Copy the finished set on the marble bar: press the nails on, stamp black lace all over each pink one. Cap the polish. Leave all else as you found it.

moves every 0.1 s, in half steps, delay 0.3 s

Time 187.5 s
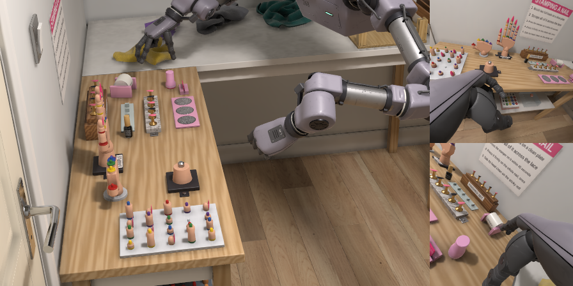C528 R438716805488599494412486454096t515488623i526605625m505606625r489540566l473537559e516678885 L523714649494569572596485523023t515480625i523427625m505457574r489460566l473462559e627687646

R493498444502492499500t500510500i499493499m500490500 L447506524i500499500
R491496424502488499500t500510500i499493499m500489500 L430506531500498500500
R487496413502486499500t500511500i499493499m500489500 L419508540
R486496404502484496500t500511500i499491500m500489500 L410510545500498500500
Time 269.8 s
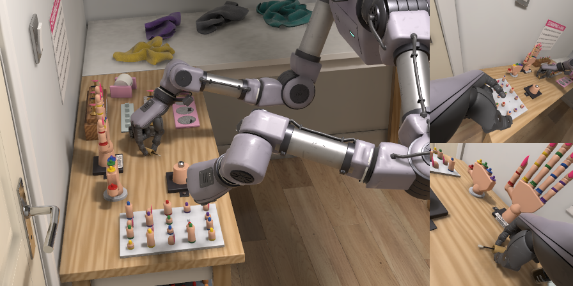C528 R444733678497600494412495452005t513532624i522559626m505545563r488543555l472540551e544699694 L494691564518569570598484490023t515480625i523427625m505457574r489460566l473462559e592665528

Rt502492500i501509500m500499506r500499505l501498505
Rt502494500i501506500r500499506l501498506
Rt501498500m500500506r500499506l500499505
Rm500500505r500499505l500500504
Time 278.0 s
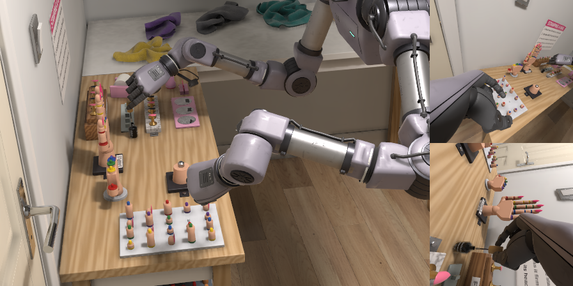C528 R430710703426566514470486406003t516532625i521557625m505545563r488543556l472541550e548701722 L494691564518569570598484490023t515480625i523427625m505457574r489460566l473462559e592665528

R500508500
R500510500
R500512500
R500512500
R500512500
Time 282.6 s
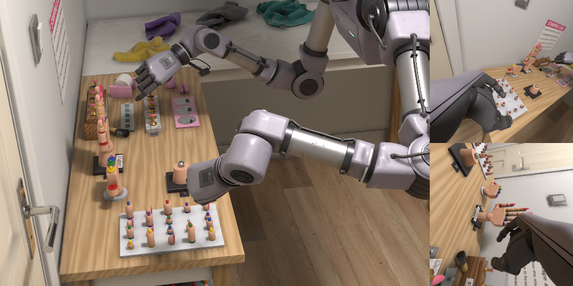C528 R439699701426566514470486406019t515522624i523570626m505543574r489540566l473538559e553703721 L494691564518569570598485490023t515480625i523427625m505457574r489460566l473462559e592665528

R498500501
hold
hold
hold
Rt500499500i500502500m500500501
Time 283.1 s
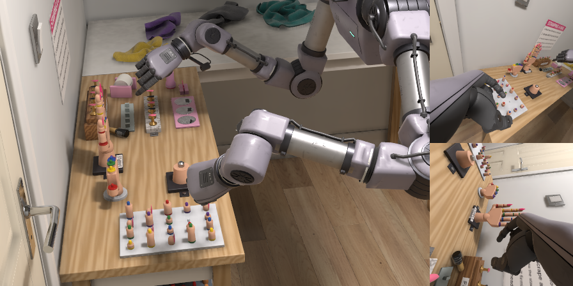C528 R439697701426566514470486406019t515522624i523570626m505543574r489540566l473538559e552703721 L494691564518569570598484490023t515480625i523427625m505457574r489460566l473462559e592665528

Rt500492501i501511502m500501512
Rt500480501i502521501m500510532
Rt501474500i503530499m500538547
Rt501475498i502522498m500560538
Rt500482497i501513498m500546519
Ri501505498m500527502
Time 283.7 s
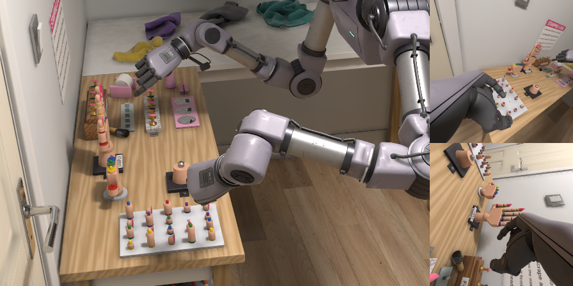C528 R439697701426566514470486406033t515515625i524581627m505544588r489540566l473538559e552702721 L494691564518569570598484490023t515480625i523427625m505457574r489460566l473462559e592665528

Rm500511499
Rt500499500
hold
hold
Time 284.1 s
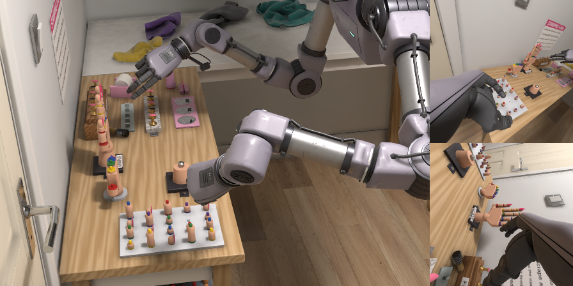C528 R439697701426566514470486406096t515489623i526603625m505599626r489540566l473538559e552702721 L494691564518569570598484490023t515480625i523427625m505457574r489460566l473462559e592665528

hold
Rm500495500
Rm500472496
Rm500447477
Ri500504499m500447460
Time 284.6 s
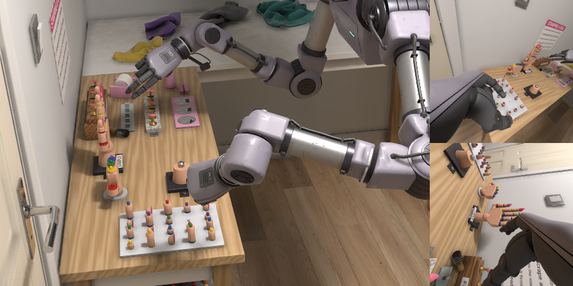C528 R439697701426566514470486406096t515488623i525601626m505606625r489540566l473538559e552702721 L494691564518569570598484490023t515480625i523427625m505457574r489460566l473462559e592665528

Rm500467455
hold
hold
hold
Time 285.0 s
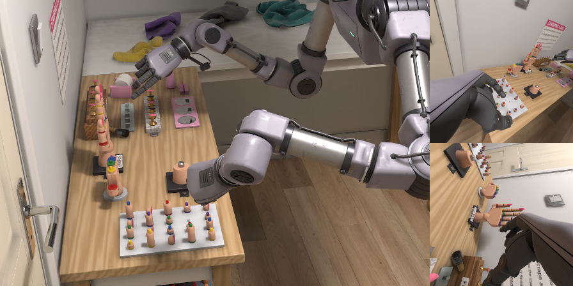C528 R439697701426566514470486406075t515488623i526602626m505555604r489540566l473538559e552702721 L494691564518569570598484490023t515480625i523427625m505457574r489460566l473462559e592665528

R495508499497506495500t500501500i500498500m500500499
R488516500496512489500t500504501i499495501
R484520500493514483500t500507501i499492500
R482522501491516484500t500510501i499493499
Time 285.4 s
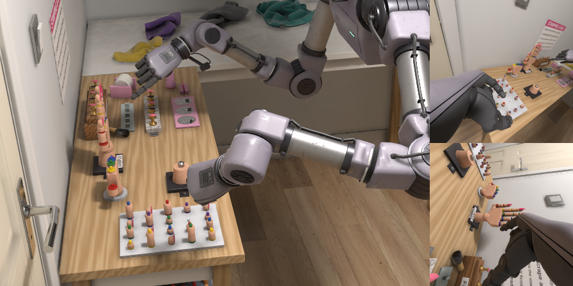C528 R439697701426566514470486406071t515488623i526604625m505543575r489540566l473538559e552702721 L494691564518569570598484490023t515480625i523427625m505457574r489460566l473462559e592665528

R481524504490516483500t500511501i500494499
R482524501490516483500t500511500i500494499
R482522501493516483500t500511500i499492500
R482524501493518483500t500511500i499490500
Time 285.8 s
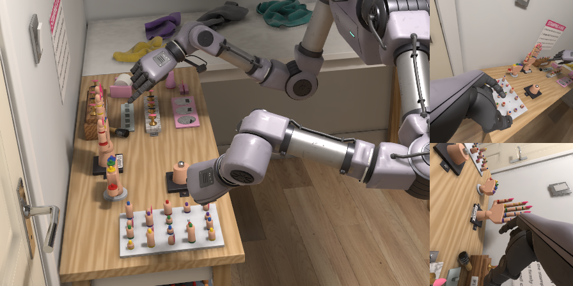C528 R436701701434574517459485410059t515495624i525594626m505544575r489540566l473538559e548702717 L494691564518569570598485490023t515480625i523427625m505457574r489460566l473462559e592665528

R482524501490518483500t500511500i499489500
R483524503490516483500t500510500i499489500
R481524504492516482500t500501500i500497500
R483524503493516483500t500509499i499490499m500500498r500500499l500500499
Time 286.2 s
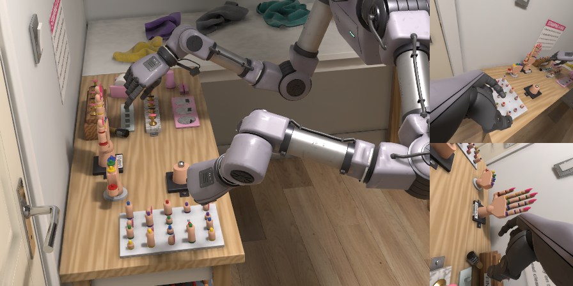C528 R433707702447582519447485417041t515508625i524585626m505544575r489540566l473538559e543700713 L494691564518569570598484490023t515480625i523427625m505457574r489460566l473462559e592665528

R485524502493512488500t500498500i500498500m500500499r500500501l500500501
R489524502495508491500t500501500i500497500
R489520502495506496500t499500500i500499500m500500501l500500501
R489520502495506496500t500512498i499489498m500500499r500500498l500500498
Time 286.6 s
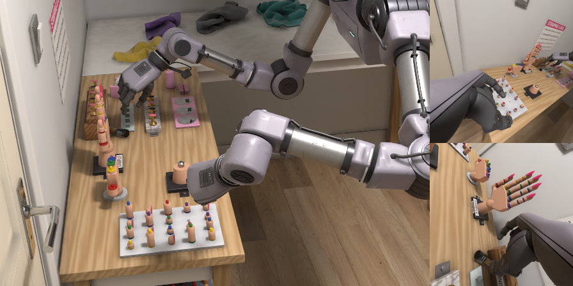C528 R430712702460590519436487425029t515516625i523576626m505544574r489540565l473538559e538698712 L494691564518569570598485490023t515480625i523427625m505457574r489460566l473462559e592665528

R489522502496506498500t500501500i500501500m500500501r500499500l500500499
R492522502498504497500t501500500
R494522501497504495500t500496501m500500501r500500501l500500501
R492518502496504498500i500502500
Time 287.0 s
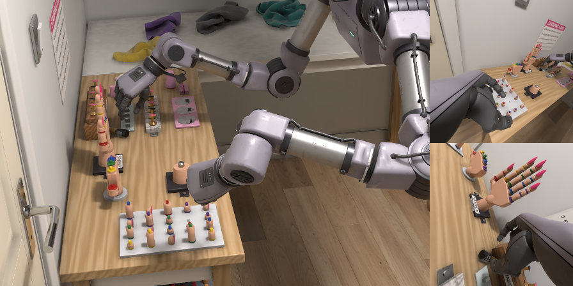C528 R428717702466592517431488429022t515520624i523570625m505544574r489540566l473538560e536697711 L494691564518569570598484490023t515480625i523427625m505457574r489460566l473462559e592665528

R494510501
hold
hold
hold
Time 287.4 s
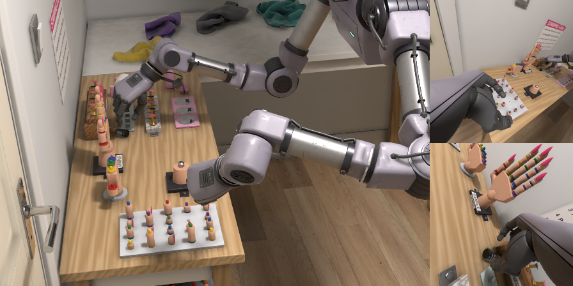C528 R426721703469594516428488431024t515520624i523573625m505544574r489540566l473538559e535697712 L494691564518569570598484490023t515480625i523427625m505457574r489460566l473462559e592665528

hold
R497510502
R493522504
R490528506499498498500
R488530507
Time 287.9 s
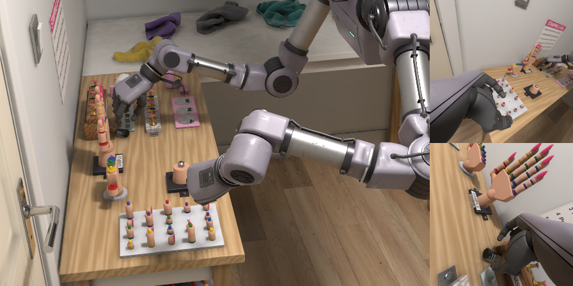C528 R426722703468593516428488431024t515520625i523573625m505544574r489540566l473538560e535697712 L494691564518569570598484490023t515480625i523427625m505457574r489460566l473462559e592665528

R490526506500498500500
R493522504
R495518503
R495516503
